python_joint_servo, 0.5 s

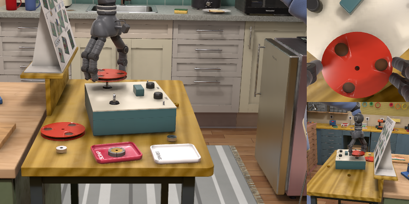R joints 125 22 -119 97 -71 30 100, 791 -78 136, 0 1 -100, 47 88 1, 117, tips 0 -73 177, 15 67 178, -15 67 178. Torso joints 548. Base. Camera 355 1443 512, 18 -94 -29, -98 -19 2
arm.servo_j([2.179, 0.385, -2.074, 1.694, -1.243, 0.518, 1.740])
arm.gripper.move(0.117)
arm.move_thumb(0.000, -0.073, 0.177)
arm.move_index(0.015, 0.067, 0.178)
arm.move_middle(-0.015, 0.067, 0.178)
torso.move(0.548)
base.move(0.000, 0.000, 0.000)

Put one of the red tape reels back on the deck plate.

arm.servo_j([2.163, 0.387, -2.074, 1.699, -1.236, 0.500, 1.745])
arm.gripper.move(0.102)
arm.move_thumb(0.000, -0.061, 0.178)
arm.move_index(0.015, 0.058, 0.179)
arm.move_middle(-0.015, 0.056, 0.179)
